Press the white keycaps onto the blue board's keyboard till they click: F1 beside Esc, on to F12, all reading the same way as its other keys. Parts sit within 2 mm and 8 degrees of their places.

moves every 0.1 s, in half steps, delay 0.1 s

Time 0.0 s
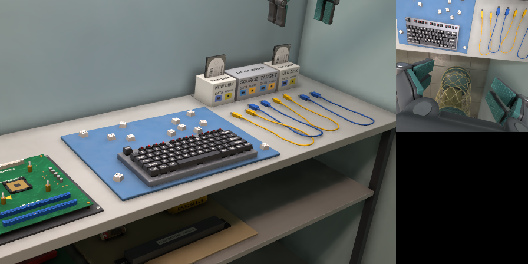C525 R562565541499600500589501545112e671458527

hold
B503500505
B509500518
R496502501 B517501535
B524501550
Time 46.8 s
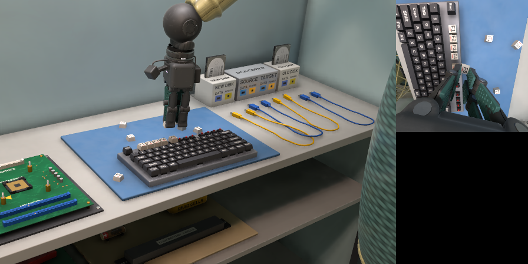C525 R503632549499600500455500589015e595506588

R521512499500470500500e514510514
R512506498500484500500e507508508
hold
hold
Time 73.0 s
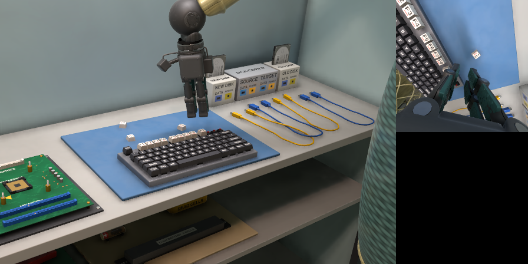C525 R511631568513599497524500597021e601508593

R483532517507560519500e502490495
R485526512508546516500e494488489
R490520508506530511500
R496512506504518505500
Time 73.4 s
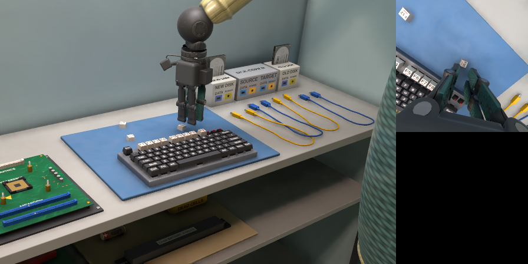C525 R508637571501600499557500582021e601506592

R499506503503508503500
hold
R499498498500500500500
hold
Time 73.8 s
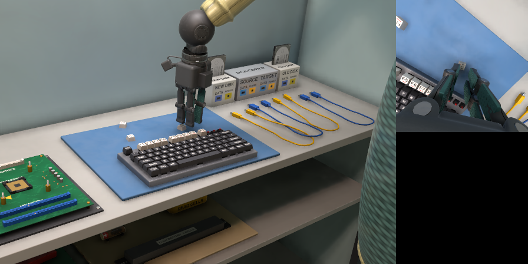C525 R508638572500600500560500580021e600505591

R499502498
R496512495500502500500
R495522491
R495524493
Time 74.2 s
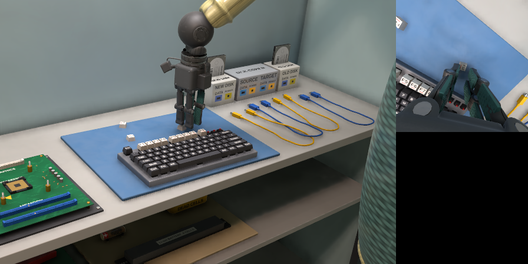C525 R507640571500600500561500579021e598507590

R499520498
R500510500
R500502500
hold
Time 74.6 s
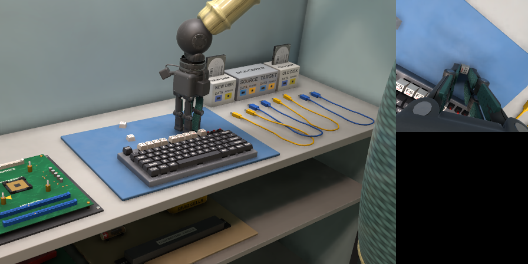C525 R507643571500600500561500579021e596508590

hold
R500500500500500500487
hold
hold
hold
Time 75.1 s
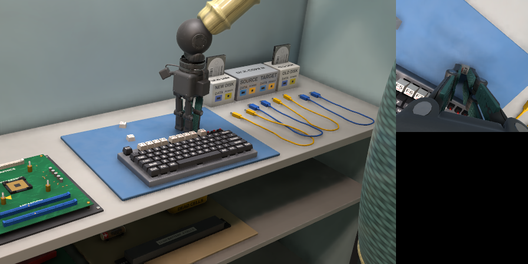C525 R507643571500600500561500579015e596508590

R502492499
R502482499500498500500e512496504
R507468495500484500500e522492509
R515458490500464500500e535488513
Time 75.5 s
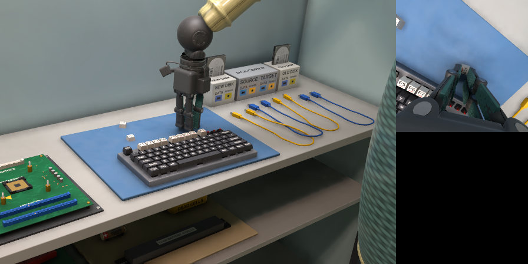C525 R507640570500600500557500582015e599507591

R527456486500440500500e548490518
R540462481500416500500e555500526
R547474476500402500500e554510531
R546490474499400498500e548518531
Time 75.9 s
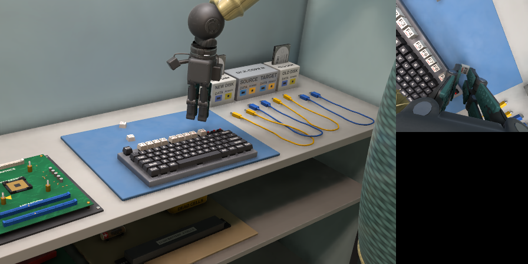C525 R517631566499600500493500600015e610506596

R541504478499412498500e535522525
R532510482499428498500e525520521
R523508487500446500500
R514506491500466500500
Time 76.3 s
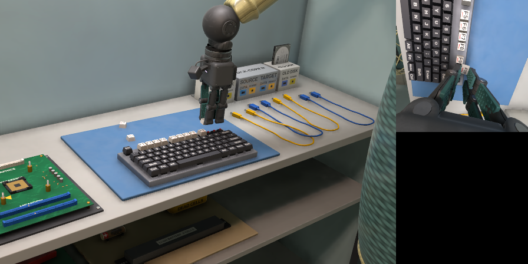C525 R522633562500600500449500586015e616510600

R507504495500482500500
hold
hold
hold
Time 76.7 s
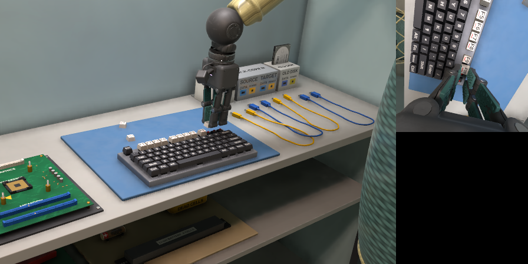C525 R523633562500600500442500581015e617510601

R500506500
R500514500
R500518500
R500518500
R500516500
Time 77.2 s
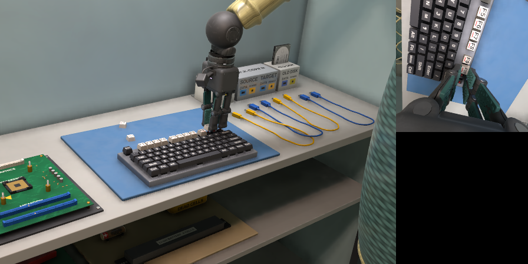C525 R523637562500600500442500582015e615512601

R500516500e495514504
R500518500
R500522500
R500512500
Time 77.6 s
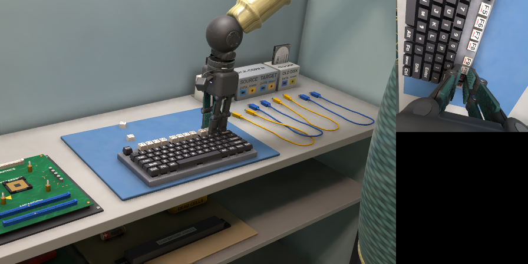C525 R523638562499600500442499582015e615513602

R500500500
R500498500
hold
R500498500
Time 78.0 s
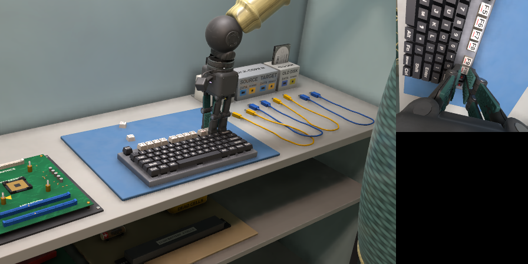C525 R523638562500600500442500582015e615512601

hold
R500498500500500500510
R500498500500500500506
hold
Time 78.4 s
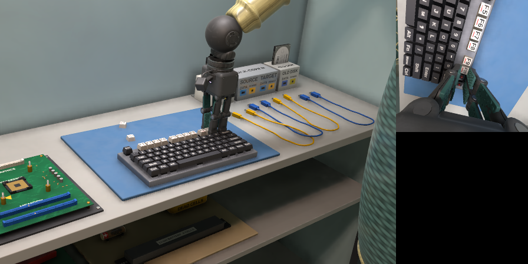C525 R523638562500600500442500582025e615512601

hold
R500498500
R500494500
R496488500500506500500
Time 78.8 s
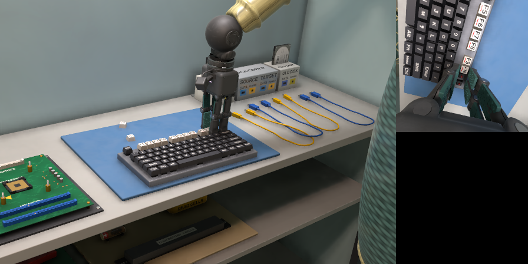C525 R523637562500600500442500582021e615512601

R481478501500522500500e493490492
R462468501500540500500e482484486
R441464503500564500500e462476472
R427468504500582500500e445472461
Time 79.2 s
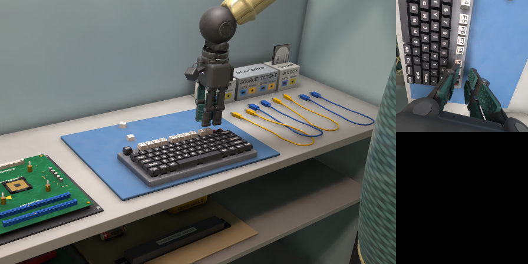C525 R514630563500600500477500597021e611508598

R416478504500594500500e432478455
R412486505500600500500e424482452
R410494506502600499500e420488447
R410502506502600499500e419494445
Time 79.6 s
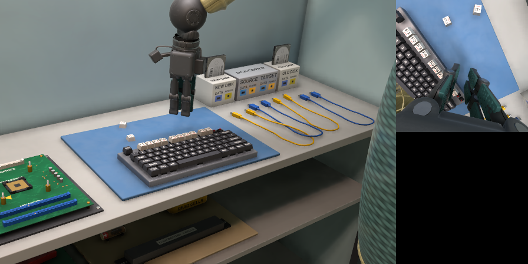C525 R497628564500600500540500592021e595504587

R410512506501602502500e417500444
R412520505501600502500e417508444
R419528505501594502500e419516445
R425534505503586501500e427524448
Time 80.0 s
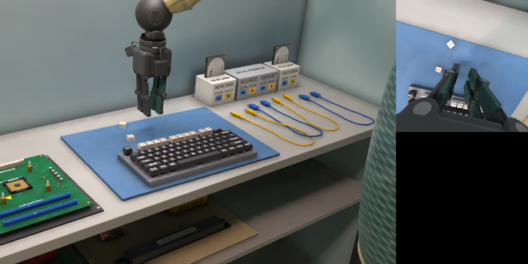C525 R478632565501600499592500540021e577506575

R438530504503570501500
R454528502501554502500
R469518503501536502500
R482512503501522502500
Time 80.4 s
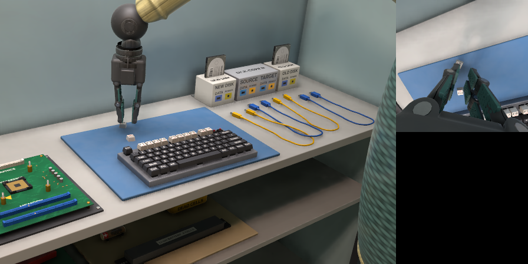C525 R467637566500600500600500499021e566511567

R492506501501510502500
hold
R502498499500500500500
hold
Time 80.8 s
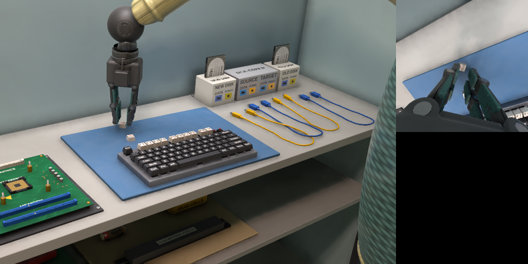C525 R466638566500600500600500494021e565512567

R499502498
R495514498
R492524497
R495524498
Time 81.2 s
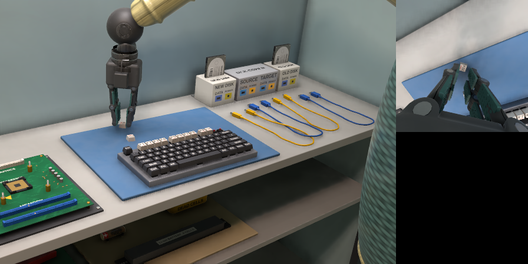C525 R465641566500600500600500494021e564514566

R497518499
hold
hold
R500500500
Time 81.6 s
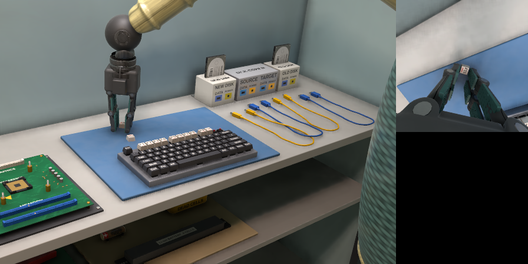C525 R465643566500600500600500494021e563515566

hold
R500500500500500500487
hold
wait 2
R502498499
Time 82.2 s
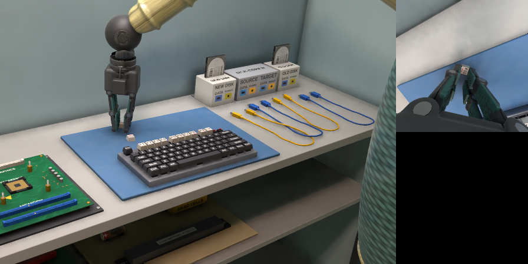C525 R465643566500600500600500494015e563515566

R510488498500492500500e515492511
R521474499500478500500
R540456500500458500500
R559446499500440500500e566458539
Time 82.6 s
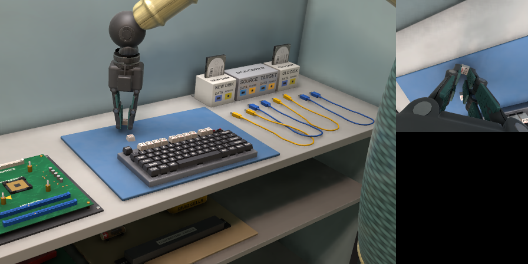C525 R471636565499600500599501517015e568511569

R576446497500424500500e580462553
R585456500499412498500e586470557
R590472500499408498500e586482557
R589484498499408498500e583494556
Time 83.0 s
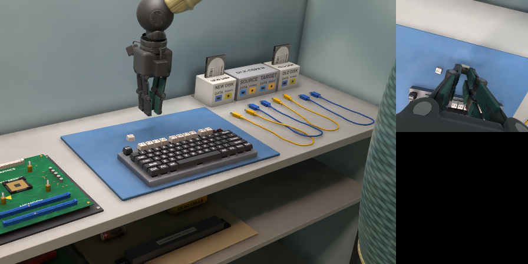C525 R487629565499600500574501567015e586504581

R588494497499408498500e581502555
R587498497499408498500e580508553
R587502499499408498500e579512551
R587504499499408498500e578516548
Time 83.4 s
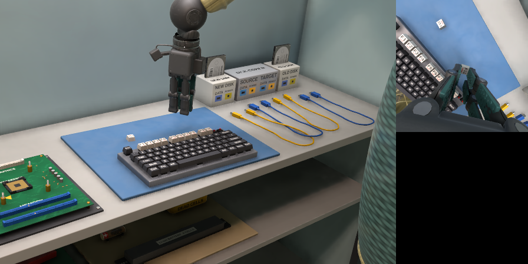C525 R509628565499600500505500600015e604505592

R583510499499414498500e572520543
R574518498500424500500e563522536
R559520497500436500500e547520527
R546520498501450497500e534518521
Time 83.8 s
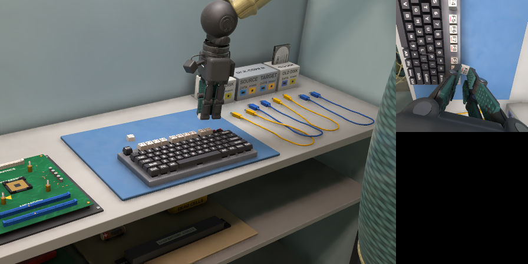C525 R522631564499600500457500590015e618509600

R532514499501466497500
R519508499500480500500
R508502499500492500500
hold
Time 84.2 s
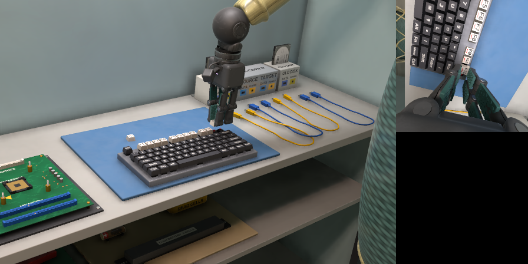C525 R527633564499600500442500582015e621511602

hold
hold
R500500500
hold
R500504500
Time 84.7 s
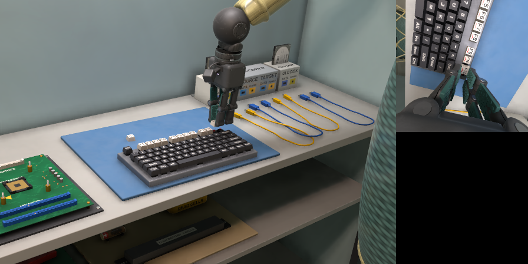C525 R527633564499600500442500582015e621511602

R498510501
R499514503
R501516502
R500518500
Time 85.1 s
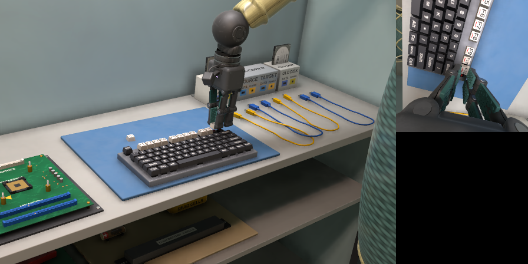C525 R527636565500600500442500582015e620512602

R499518498
R500518500
R500520500
R500518500
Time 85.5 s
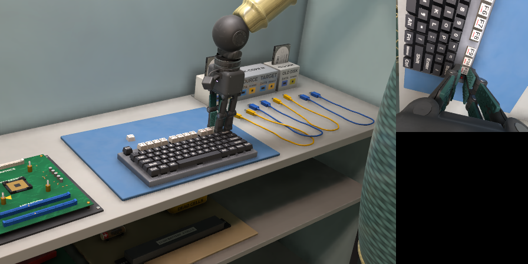C525 R527638565498600500442499582015e619512603

R500504500e499506503
R500498500
hold
R500498500
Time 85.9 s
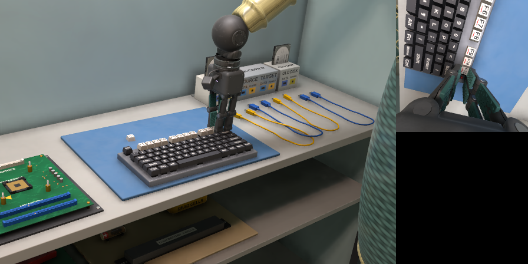C525 R527638565500600500442500582015e619513603

R500498500500498500500
hold
R500498500500500500500
R500498500500500500510
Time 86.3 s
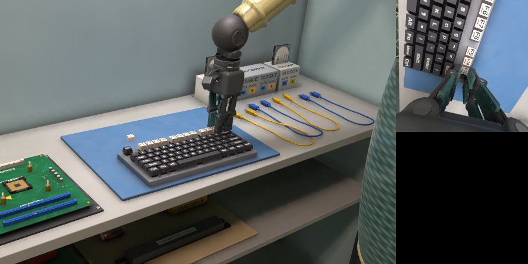C525 R527638565500600500442500581015e619513603

R500498500500500500506
hold
hold
R500498500
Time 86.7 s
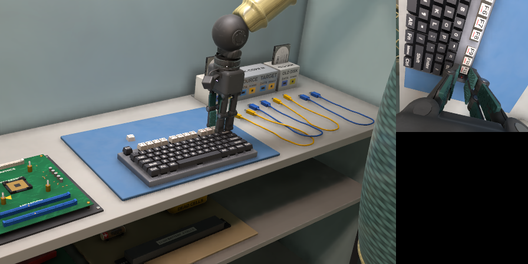C525 R527638565500600500442500581021e620513603

R500494500
R495488498
R488480496
R469478492500502500500
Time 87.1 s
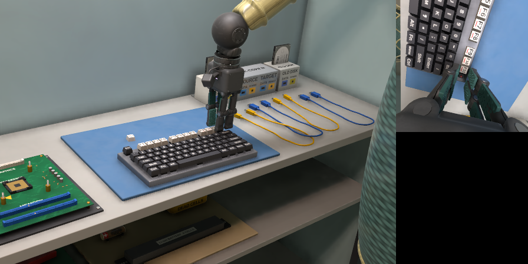C525 R525635564499600500442500581021e620512602

R443480485500506500500e455498483
R415488479499506498500e427506476
R390494475502508499500e404514468
R375498470502508499500e395520460
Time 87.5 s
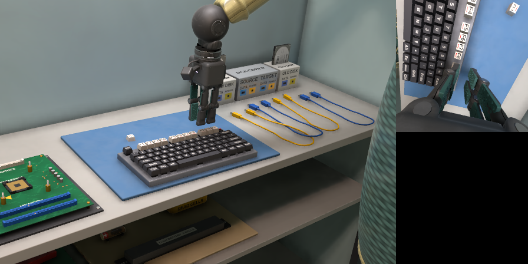C525 R505632560500600500446500584021e605512597

R373504469500510500500e394526457
R378508471501510502500e400532456
R385514473501508502500
R401520475501506502500
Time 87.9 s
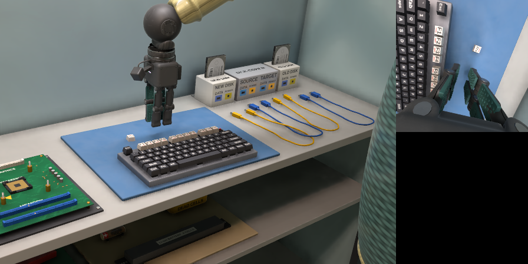C525 R482634555501600500451501587021e583519587

R420522481501506502500
R442518488e455530476
R463512493501502502500
R481506496501502502500
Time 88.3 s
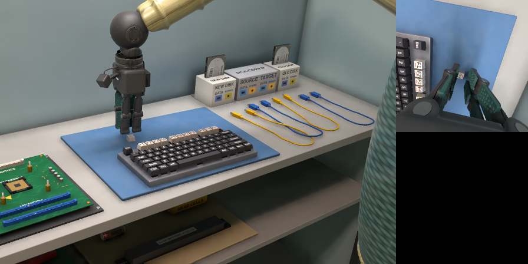C525 R468638551501600500454501589021e571526581

hold
R500500500
hold
hold
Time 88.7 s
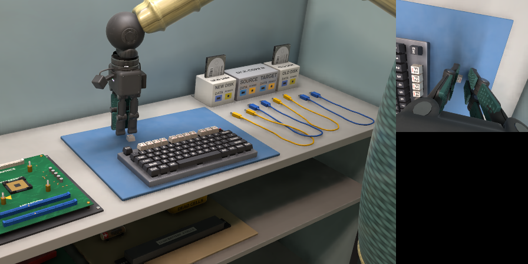C525 R468638551500600500454500589021e571526581

R500514496
R502526493499500503500
R502526495
R501518497500500500500
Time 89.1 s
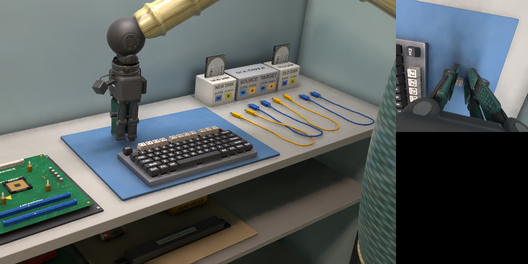C525 R468642550499600500454500589021e570527581

hold
hold
hold
hold
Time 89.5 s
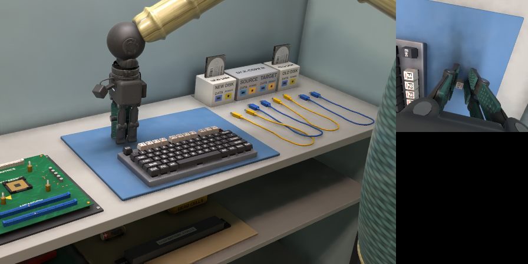C525 R468643550500600500454500589021e570528581

R500500500500500500487
hold
hold
hold
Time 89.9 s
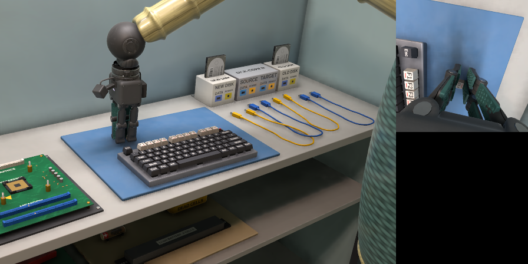C525 R468643550500600500454500589015e570528581

R504494500500506500500
R512482504500516500500e513486506
R526464507500536500500e526464507
R545450511500560500500e540438504
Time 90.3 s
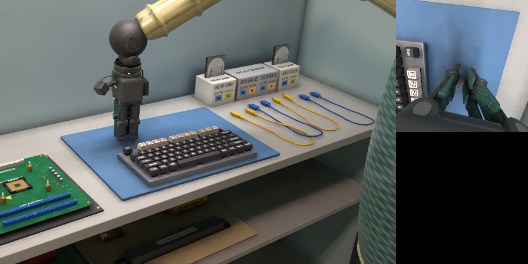C525 R472638551499600500473500596015e573524582

R561446515500580500500e549422501
R571452518500594500500e554418497
R577464522499602498500e552418491
R579476522499606498500e547424484
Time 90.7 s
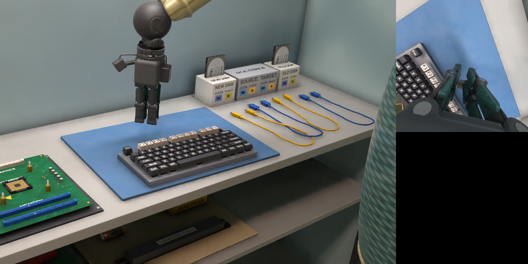C525 R486630555499600500534500594015e584506581

R578488520499608498500e540428476
R578496520499606498500e534432470
R576498520499606498500e530434465
R576500520499606498500e525434459
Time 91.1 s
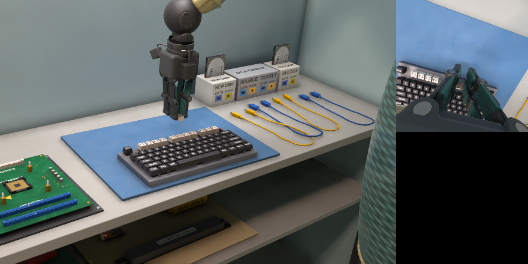C525 R503628559499600500591501541015e592491575

R578500520499606498500e520436452
R578502520499606498500e516440447
R574506521501602497500e508448448
R567512520501594497500e498460449
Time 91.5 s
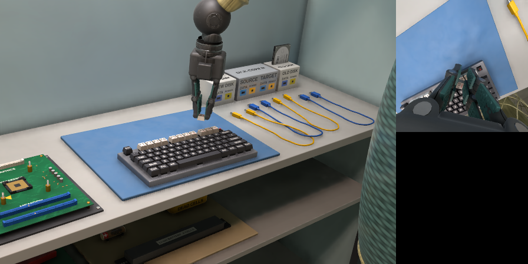C525 R521629565500600500590500456015e596478564

R559518516500582500500e492470456
R547520512500566500500e489482466
R535516508502548499500e489490476
R521512505501530497500e490496485
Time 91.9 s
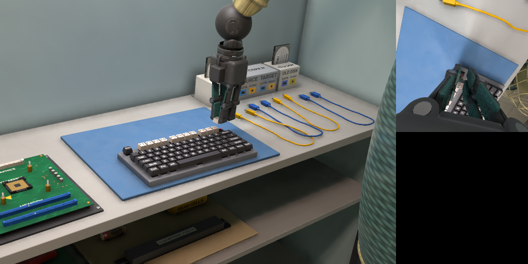C525 R530633567499600500564500423015e594474557

R511506502499516498500e494498489
R504502500500506500500e499498496
Re500498500
hold
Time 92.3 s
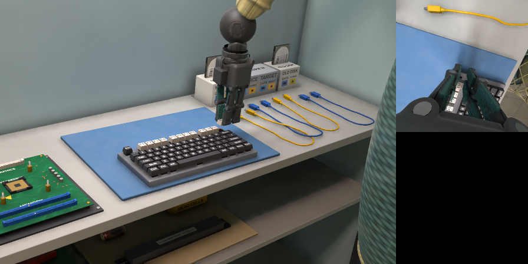C525 R532634567500600500558500419015e593473555

hold
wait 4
R496504500
R496510500
R496516501
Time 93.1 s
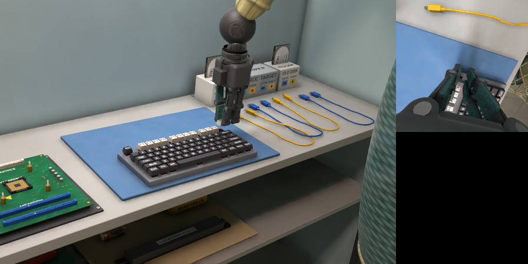C525 R531635567500600500558500419015e592474556

R498518501
R500518500
R502518499
R499518498
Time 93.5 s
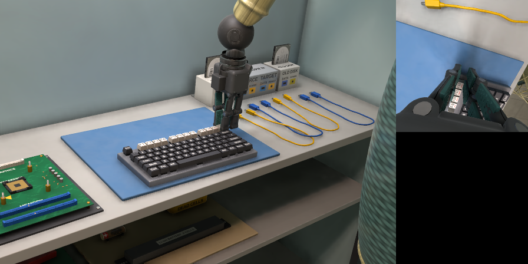C525 R531638568499600500558500419015e590476556

R499520498
R499510498
R499498498
R499496498
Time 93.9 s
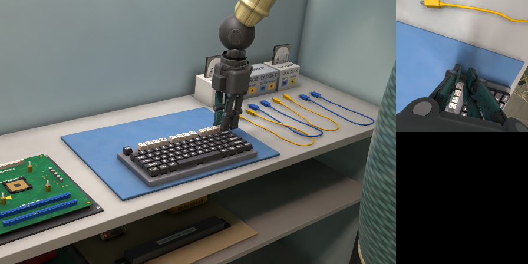C525 R531638568500600500558500419015e590476556

hold
hold
R500500500
hold
